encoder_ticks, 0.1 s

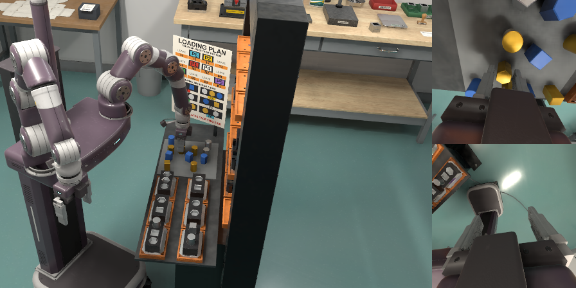R joints 26 -10 25 128 1 37 -26, 274 -289 360, 0 1 -100, -1 -100 -1, 94. L joints 72 43 68 53 0 16 -50, 168 521 29, 0 0 -100, 37 -93 0, 38. Torso joints 734. Base. Camera 1048 -1012 1399, -33 72 -60, 88 46 7
2343,1936,2334,3507,2057,2464,1752,94,2866,2541,2823,2653,2043,2224,1482,38,734,0,0,2048

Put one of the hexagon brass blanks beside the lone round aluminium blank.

2343,1936,2334,3507,2056,2464,1753,94,2866,2556,2822,2644,2044,2216,1482,38,734,0,0,2048
